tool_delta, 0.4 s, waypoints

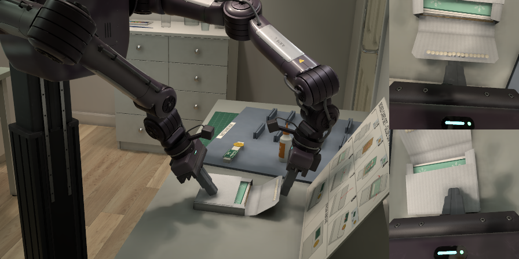R 49 562 1077, 56 83 4, -23 20 -95, 0. L 224 559 1075, -29 96 6, 23 1 97, 0. Base. Camera 600, 1 36 93, 100 -2 0

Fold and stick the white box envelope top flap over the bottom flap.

R496502507499499500500 L548514489504506502500 B500500500
